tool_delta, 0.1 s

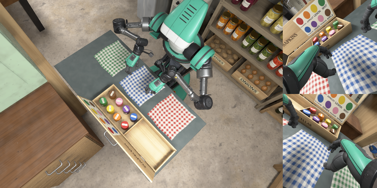R -3 1150 643, 5 99 -10, -71 -4 -71, 48, tips 15 15 124, 24 78 125, 6 78 126, -10 40 66, -21 39 60. L 122 1152 501, -9 99 7, 80 3 60, 47, tips 15 -16 124, 24 -78 125, 6 -78 126, -10 -41 66, -22 -39 60. Base. Camera 1264, 4 93 37, 100 -5 0

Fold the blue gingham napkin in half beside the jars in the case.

R500504503501500500499t500500500i500501500m500500500r500499499l500500499 L499496503499500500499t500500500i500500500m500500500r500500500l500500500 B489503485
